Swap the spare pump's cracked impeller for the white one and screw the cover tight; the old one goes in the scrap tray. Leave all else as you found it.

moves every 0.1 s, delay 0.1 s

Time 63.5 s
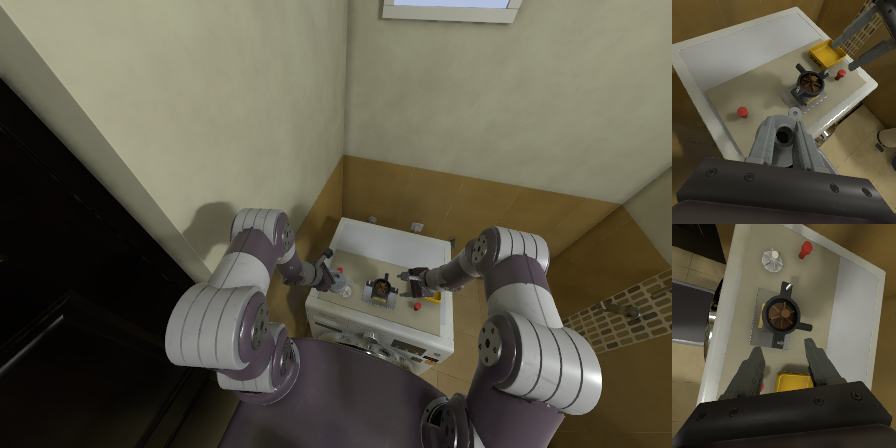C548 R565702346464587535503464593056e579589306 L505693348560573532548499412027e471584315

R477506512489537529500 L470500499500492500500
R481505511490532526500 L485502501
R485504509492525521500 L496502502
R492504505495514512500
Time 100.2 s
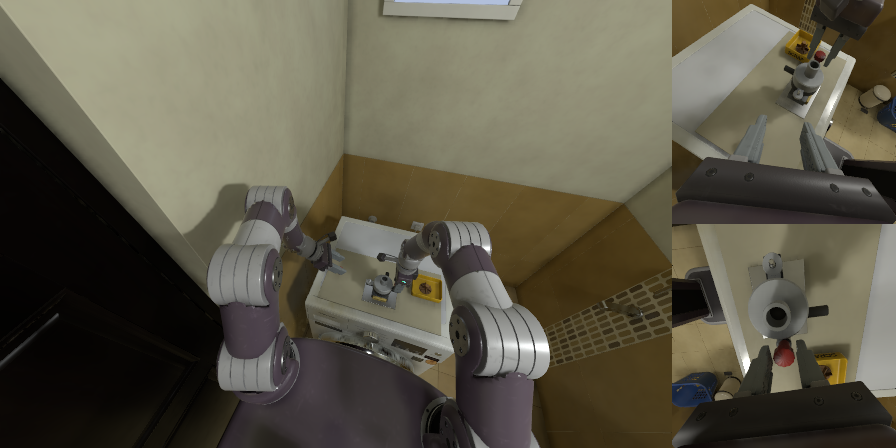C548 R564708348499600499513502599035e564593314 L511693362569572504507499400048e471588336

R501502502500444501500
R501502502500444501500
R501502501500444501500
R501502501500443500500
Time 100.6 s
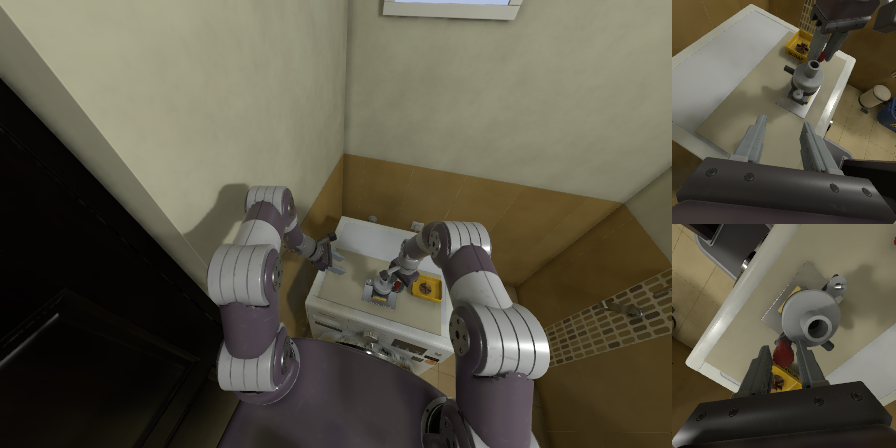C548 R564708348500600498435501576035e564593314 L511693362569572504507499400048e471588336

R502502502500443500500
R501502502500443501500
R501502502500444501500
R501502502501444501500
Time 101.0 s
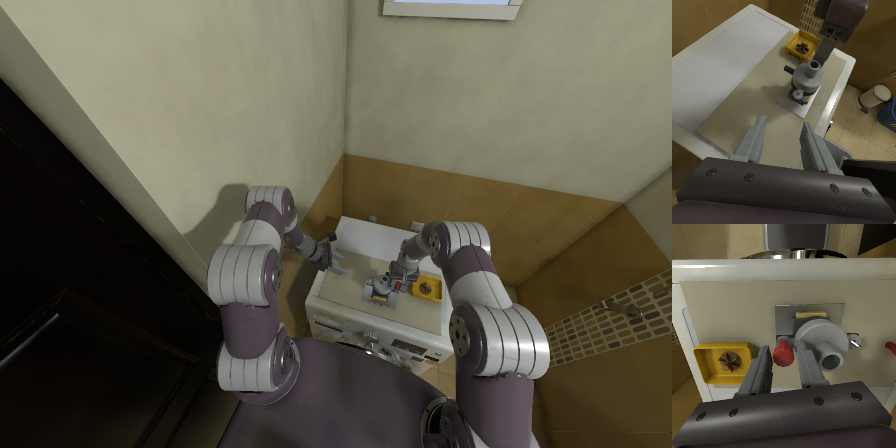C548 R564708348499600498400499503035e564593314 L511693362569572504507499400048e471588336

R501501502501443501500
R502501501500443500500
R502502501500443500500
R501502502500444500500
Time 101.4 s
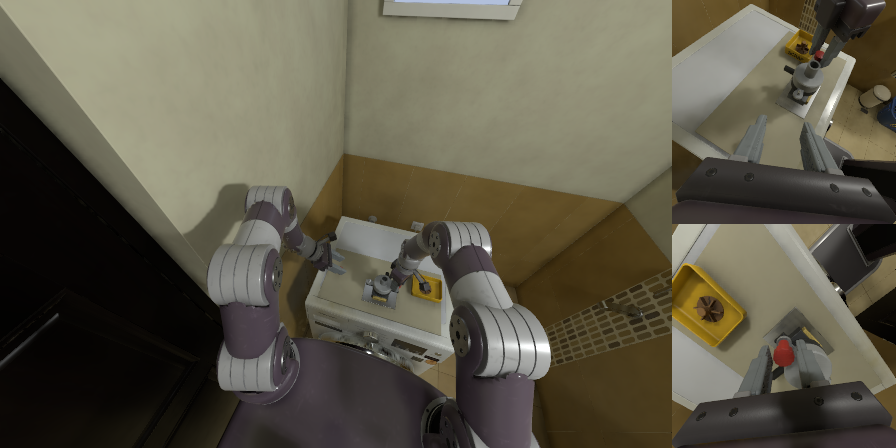C548 R564708348499600499431499428035e564593314 L511693362569572504507499400048e471588336

R501502502500444500500
R501502502500447501500
R501502502500466501500
hold
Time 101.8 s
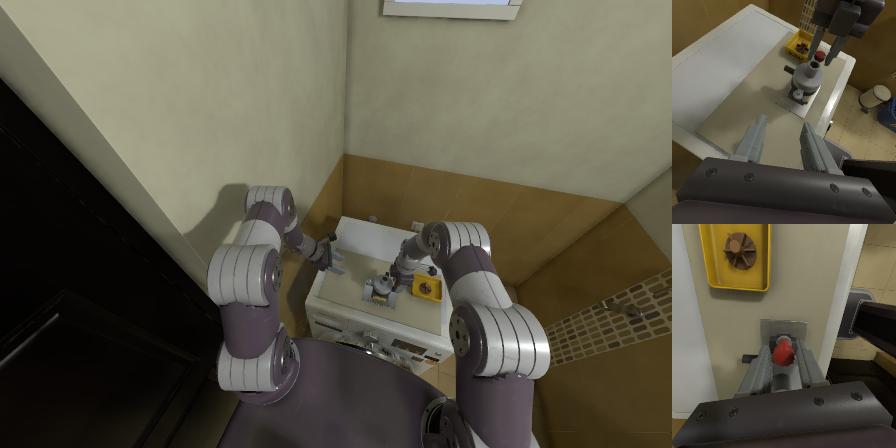C548 R564708348499600498502498400035e564593314 L511693362569572504507499400048e471588336

hold
hold
R501502501500500500465
hold
hold
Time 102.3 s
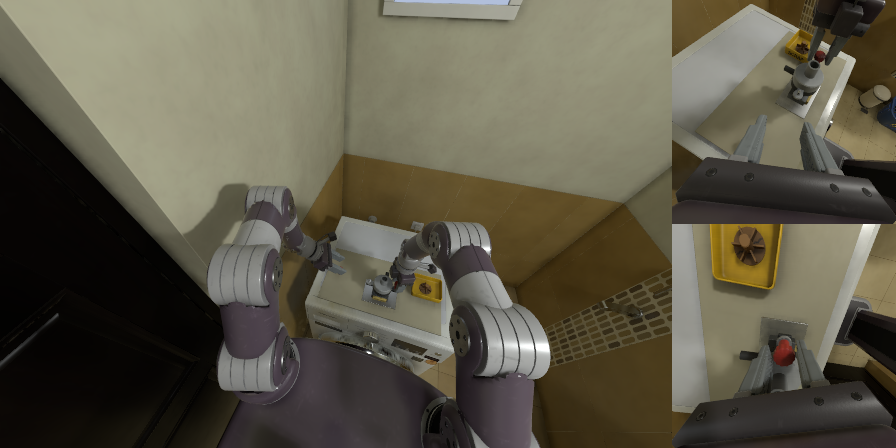C548 R564708348499600498506498400026e564593314 L511693362569572504507499400048e471588336

hold
R502501502500512500500
R502502502500532500500
R501502502500546499500
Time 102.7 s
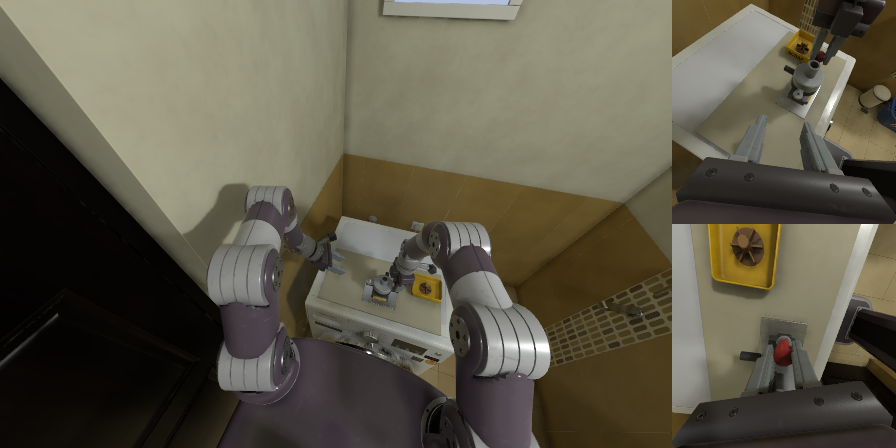C548 R564708348499600498500498400024e564593314 L511693362569572504507499400048e471588336

R501502502500551499500
R501502501500552500500
R501502501500552500500
R501502501499552500500
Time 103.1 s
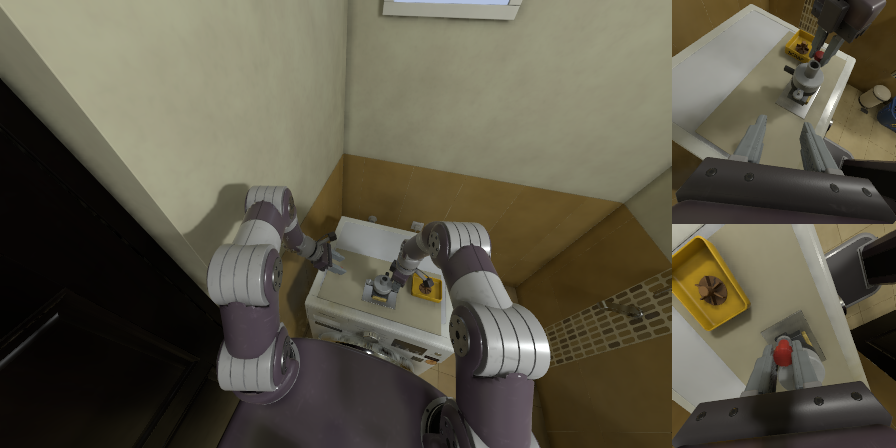C548 R564708348499600499434499425024e563593314 L511693362569572504507499400048e471588336

R501502501499552500500
R501502501499552500500
R501502501499552500500
R501502501499552500500
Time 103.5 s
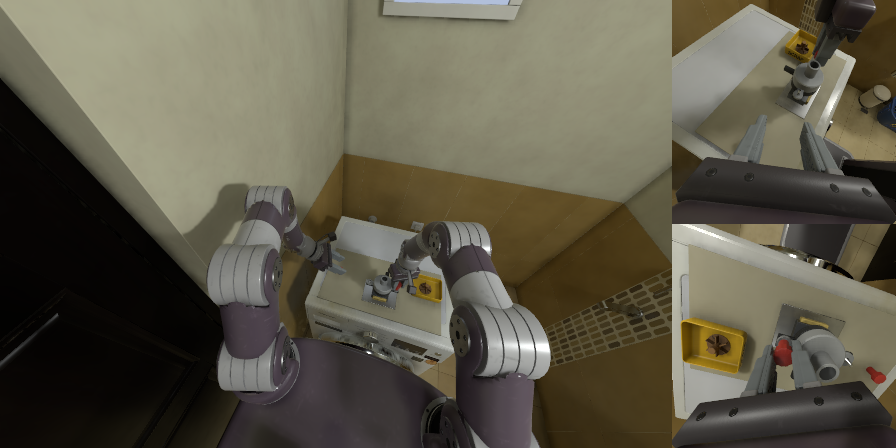C548 R564708348499600499400499492024e563593314 L511693362569572504507499400048e471588336

R501502501499552500500
R501502501499552500500
R501502501499552500500
R501502501499552500500
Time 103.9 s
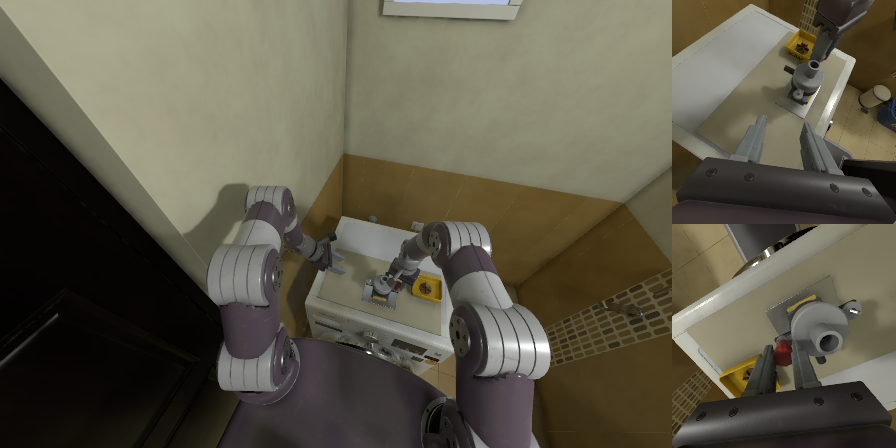C548 R564708348500600499423500563024e563593314 L511693362569572504507499400048e471588336

R500502501499552500500
R500502501499552500500
R500502501499552500500
R500502501499552500500
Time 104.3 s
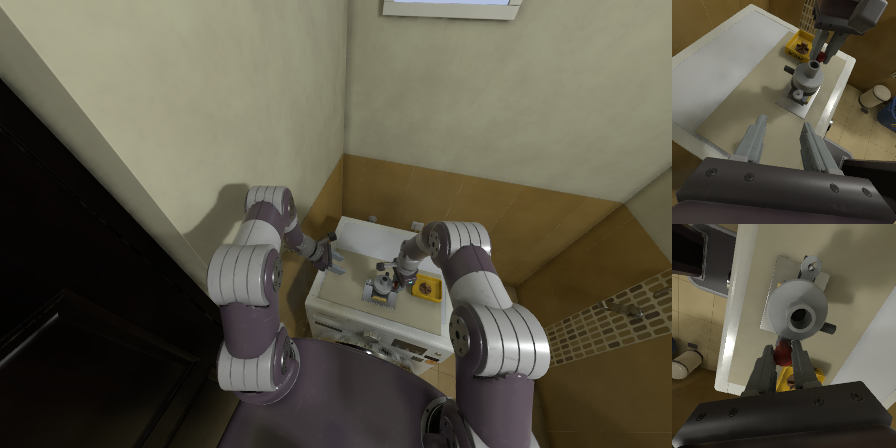C548 R564708348500600499488501599024e563593314 L511693362569572504507499400048e471588336

R500502502499552501500
R500502502499552501500
R500502502499552501500
R500502502499552501500
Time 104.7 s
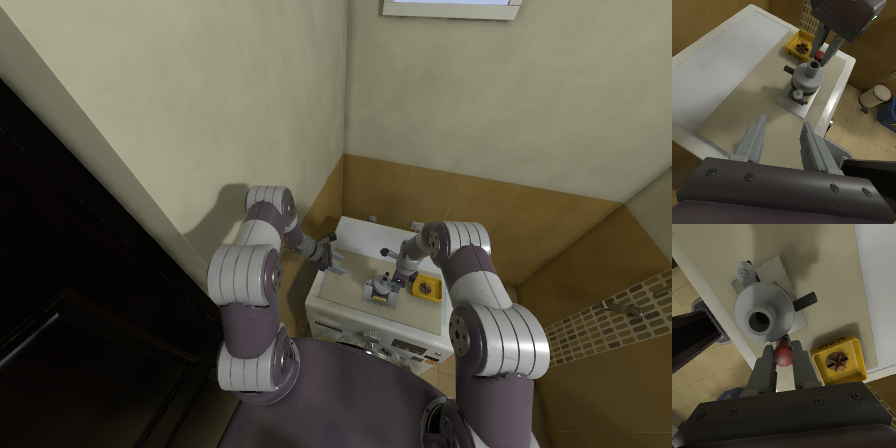C548 R564708348500600499561501579024e563593315 L511693362569572504507499400048e471588337

R500502502499552501500
R501502502500540501510
R501502502500520501500
hold
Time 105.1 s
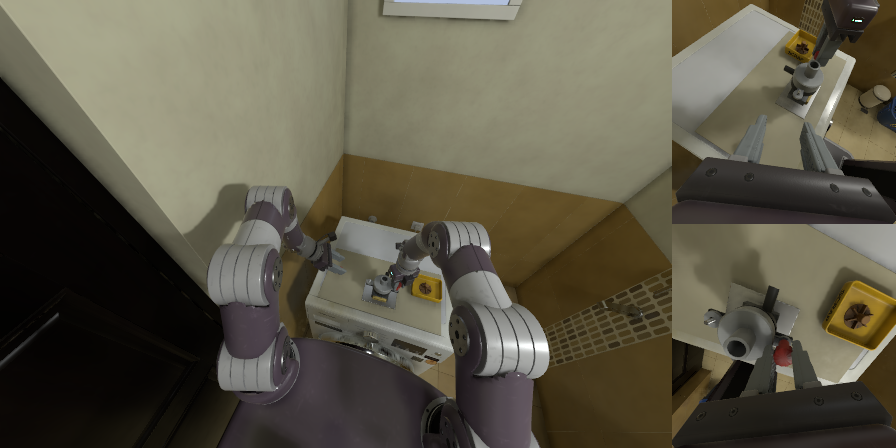C548 R564708348500600499598500521026e563593315 L511693362569572504507499400048e471588337

hold
R501502502500488500500
R501502501500466500500
R501502501500449500500
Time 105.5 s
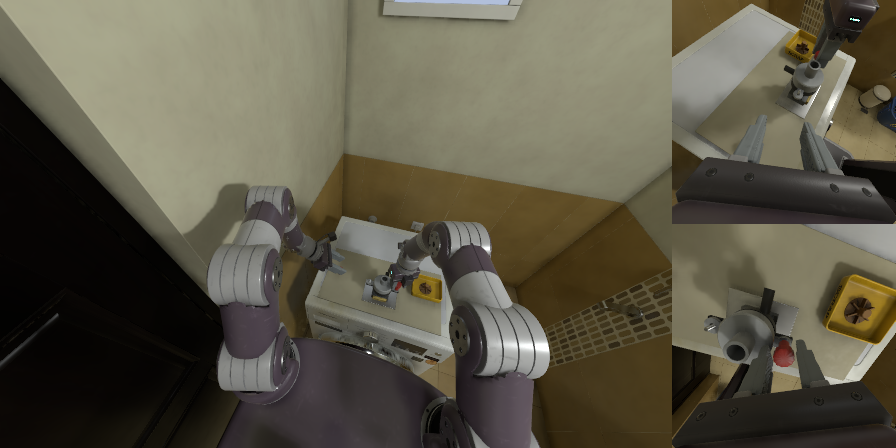C548 R564708348500600499597501523034e563593315 L511693362569572504507499400048e471588336

R501502502500444501500
R501502502500444501500
R501502502500444501500
R501501502500444500500
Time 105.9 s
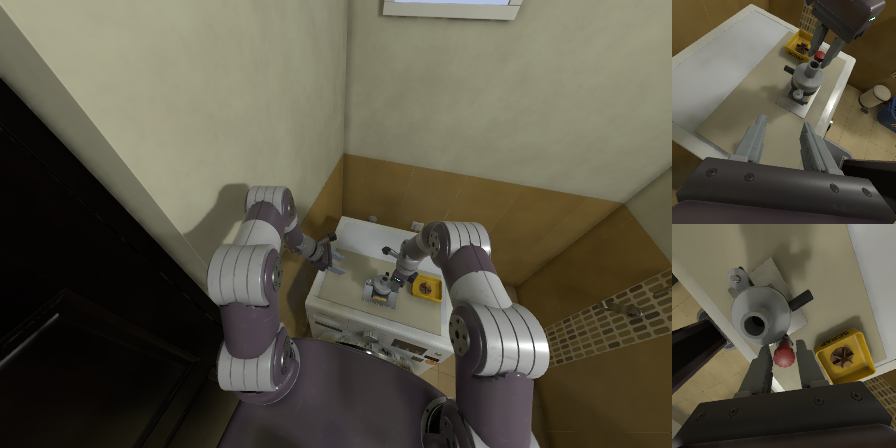C548 R564708348500600499553501585034e564593315 L511693362569572504507499400048e471588336

R501501502500444500500
R501502501500444501500
R501502501500444501500
R502502502500444501500
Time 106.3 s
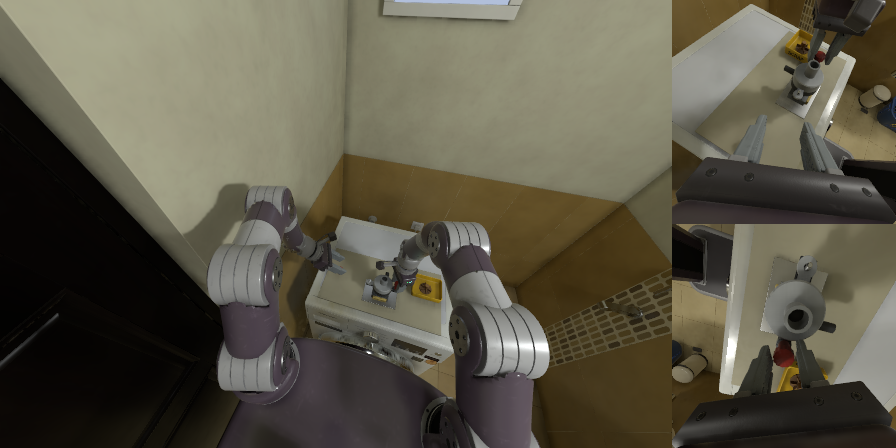C548 R564708348500600499474501596034e563593315 L511693362569572504507499400048e471588336

R502502502500444501500
R501502502500445500500 L500504505498498504500
R501502502501444500500 L499508512494494510500
R501502502500444501500 L497511518490490515500
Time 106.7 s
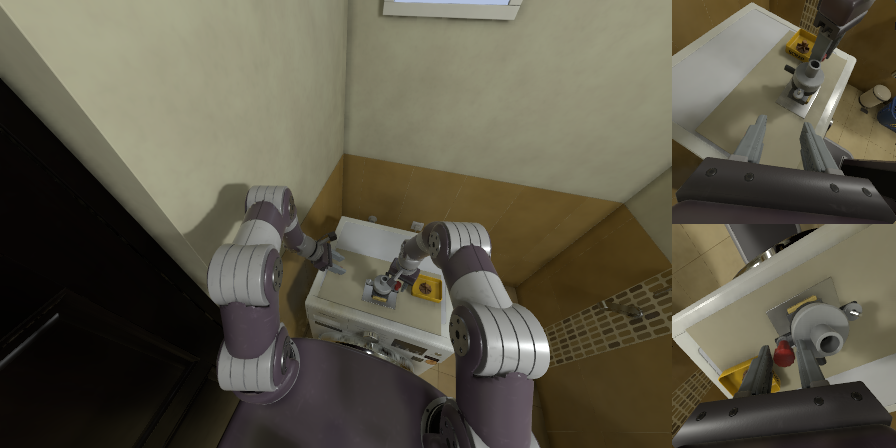C548 R564708348500600498411500546034e563593315 L511694362568573504508498400048e472588337

R502502501500444501500 L496512521489488519500
R502502502500444500500 L496513523490486521500
R501501502500444500500 L497514523491485521500
R501501502500444501500 L497516521492484521500
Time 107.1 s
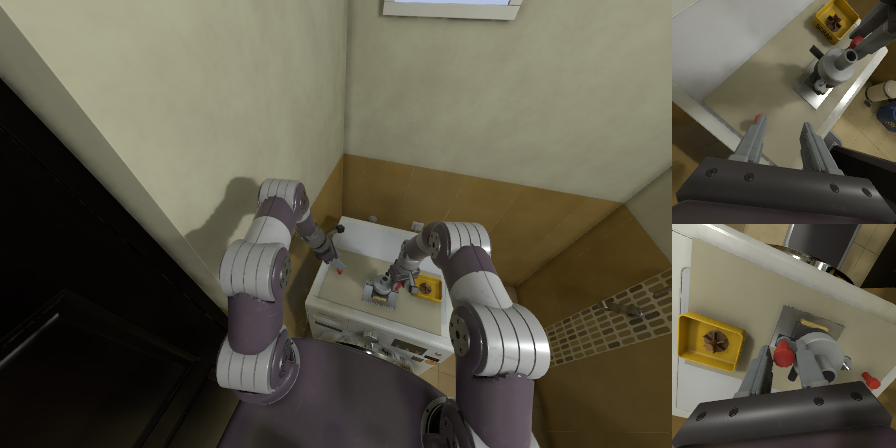C548 R564708348500600499406499466034e564593314 L509699370546589501527488404048e479587340

R501502502500444501500 L498520519493484521500
R501502501501444500500 L501527515495484521500
R501502501501444500500 L504535509497485519500
R501502502500444500500 L505535503499488516500
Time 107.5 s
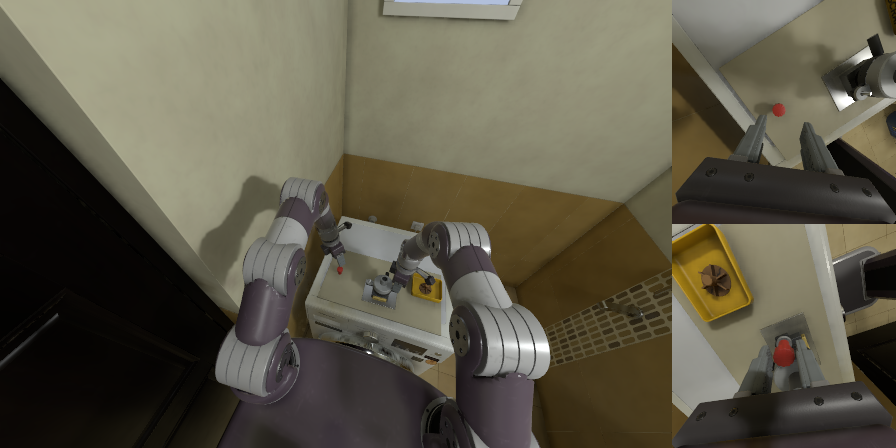C548 R564708348500600499462499408034e563593314 L507707377517598499551490415048e489592345

R501502502500445501500 L505529501499492511500
R501501501500457501500 L504519501500495507500
R501501501500478500500 L502510501
hold
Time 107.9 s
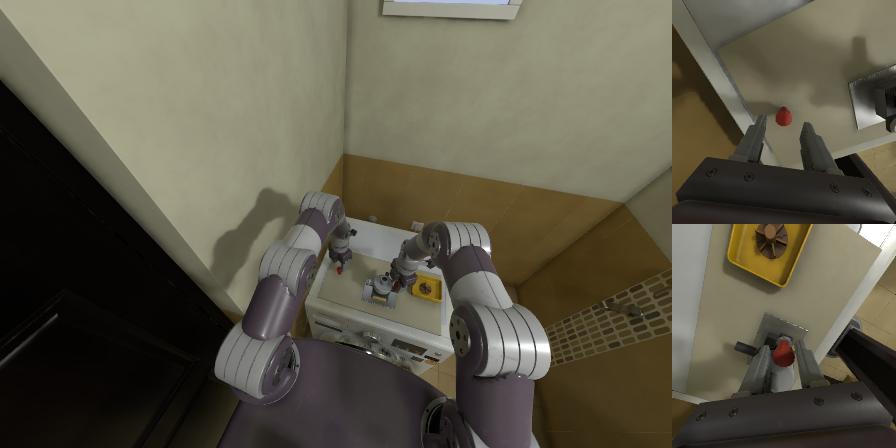C548 R564708347499600499536499407034e563593314 L509718377500600498563499422048e497603346

hold
hold
R501502502500501500465 L500512501
L500522501
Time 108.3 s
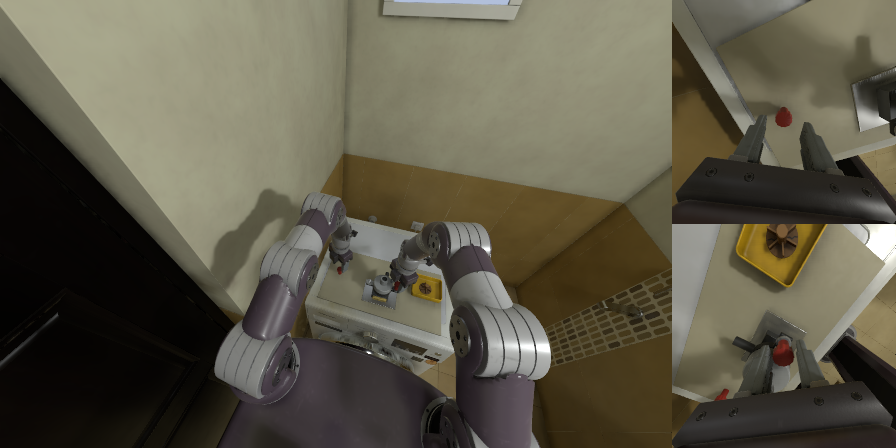C548 R564708348500600499541499409034e563593314 L509719377499600499563500423048e497603347

L500526501
L501522502
L501514501
hold
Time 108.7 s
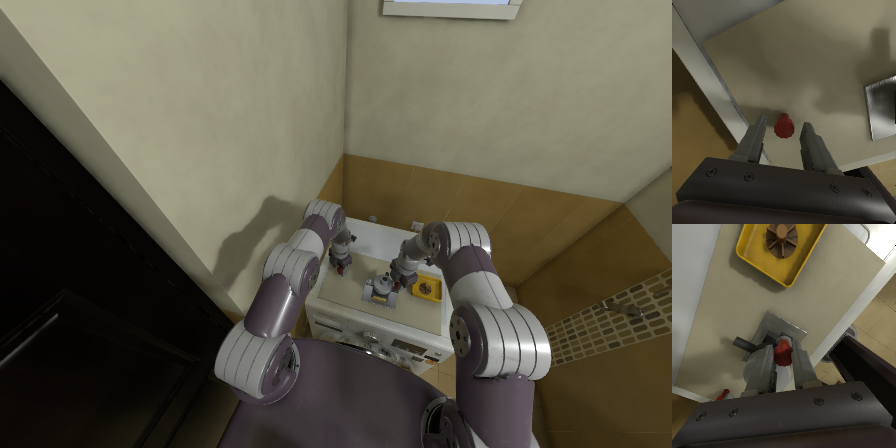C548 R564708348500600499540499408025e563593314 L508728377499600499563499423048e498611348

hold
L501502502500500500460
L501502502500500500460
L501502502500500500467
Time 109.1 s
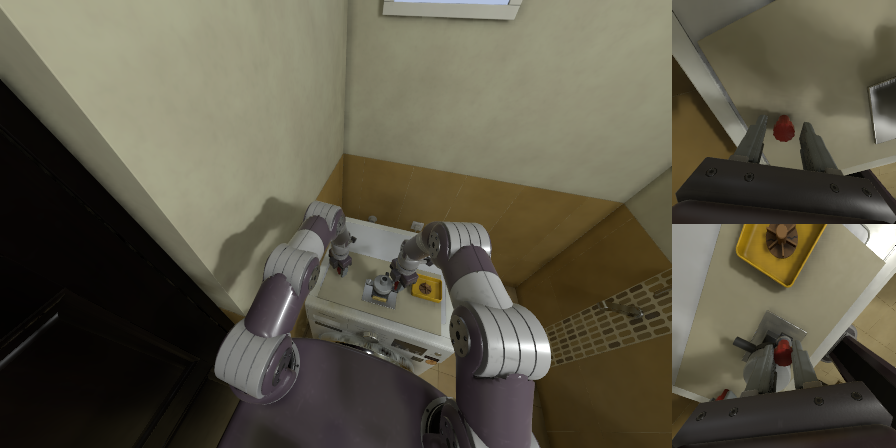C548 R564708348500600499540499408025e563593314 L508729377500600499563500423033e498612348

hold
R501502502500504500500
R501502502500523500500
R501502502499543500500
